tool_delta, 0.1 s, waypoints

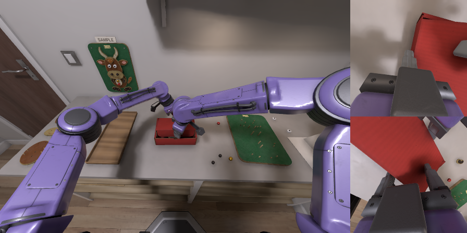R 33 464 375, 1 94 34, 49 -30 82, 77. L 13 499 495, 43 90 2, 4 0 -100, 0. Base. Head 0 45. Camera 563, 0 71 71, 100 0 0

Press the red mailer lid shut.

R494493507516493500499 L500500500500499499500 B500500500 E501500
